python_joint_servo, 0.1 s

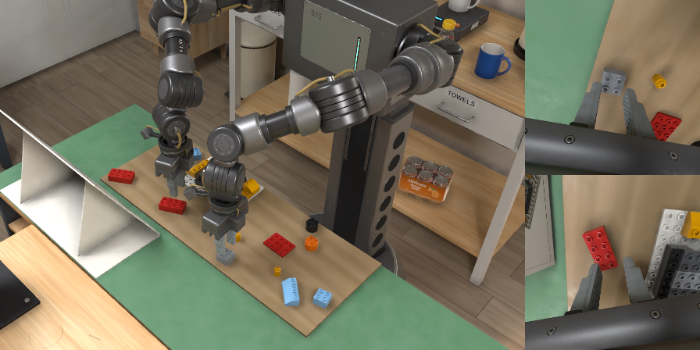R joints 102 3 -120 71 -66 21 47, 601 -85 74, -1 0 -100, -92 -39 0, 29. L joints 102 4 -128 64 -60 27 -108, 637 132 61, 0 0 -100, -99 -16 0, 29. Torso joints 744. Base. Camera 1321 879 1172, -55 -51 -66, -70 71 3
right.servo_j([1.781, 0.051, -2.091, 1.242, -1.146, 0.367, 0.818])
right.gripper.move(0.029)
left.servo_j([1.778, 0.063, -2.239, 1.112, -1.053, 0.466, -1.881])
left.gripper.move(0.029)
torso.move(0.744)
base.move(0.000, 0.000, 0.000)

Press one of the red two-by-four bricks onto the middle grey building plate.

right.servo_j([1.766, 0.016, -2.140, 1.155, -1.122, 0.402, 0.691])
left.servo_j([1.778, 0.064, -2.238, 1.113, -1.053, 0.466, -1.880])
